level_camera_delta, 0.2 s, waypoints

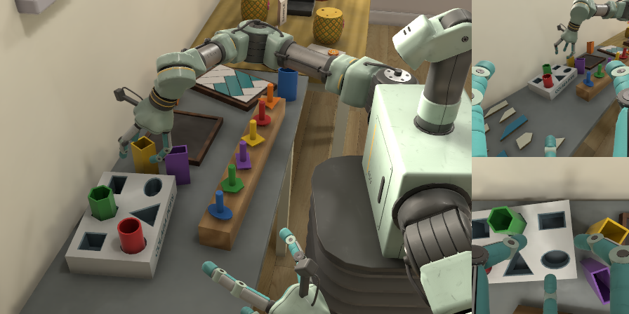R -246 766 966, -47 88 1, 60 31 74, 67, tips 0 -41 146, 36 21 146, -36 21 147. L 10 642 499, -59 14 79, 72 -35 60, 142, tips 0 82 147, 71 -41 147, -71 -41 147. Base. Camera 943, -1 64 77, 100 2 0

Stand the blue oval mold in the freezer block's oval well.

R540500550500503499501t500500500i500500500m500500500 L499500499 B500500500
